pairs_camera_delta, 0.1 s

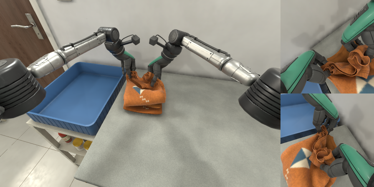R 57 -48 585, -13 96 24, -48 -28 83, 2, tips 23 35 125, 21 54 127, 4 50 125, -12 46 119, -28 49 109. L -48 -89 621, 9 89 44, -38 44 -82, 0, tips 14 -42 123, 22 -57 126, 3 -58 126, -13 -50 122, -27 -51 109. Base. Head 2 32. Camera 1238, -1 -73 -69

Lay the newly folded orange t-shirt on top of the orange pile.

R: position x=-1 y=-1 z=+2 rotation rx=+0.7 ry=+0.2 rz=+0.1 grip=-1 thumb thumb_x=-1 thumb_y=+45 thumb_z=-26 index index_x=-3 index_y=-30 index_z=-16 middle middle_x=+1 middle_y=-13 middle_z=-7 ring ring_x=+1 ring_y=+0 ring_z=+0 little little_x=+0 little_y=+0 little_z=+0 | L: position x=+1 y=-1 z=+2 rotation rx=+0.2 ry=+0.2 rz=-0.2 grip=-1 thumb thumb_x=+7 thumb_y=-37 thumb_z=-23 index index_x=-2 index_y=+26 index_z=-13 middle middle_x=+1 middle_y=+15 middle_z=-7 ring ring_x=+0 ring_y=-1 ring_z=+0 little little_x=+0 little_y=+0 little_z=+0 | base forward=+0 left=+0 turn_left=+0.0 | head pan=+0.2 tilt=+0.1
